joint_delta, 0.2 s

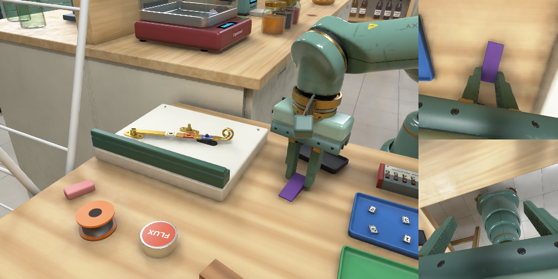R joints 113 6 -109 96 -97 86 -121, 411 22 261, 0 0 -100, 0 -100 0, 110. L joints -40 55 25 106 85 -89 109, 225 529 22, 1 0 -100, 99 -12 1, 23. Torso joints 381. Camera 123 1000 350, 45 -74 -50, -85 -53 2

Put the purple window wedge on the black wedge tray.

L478509526520518488473477
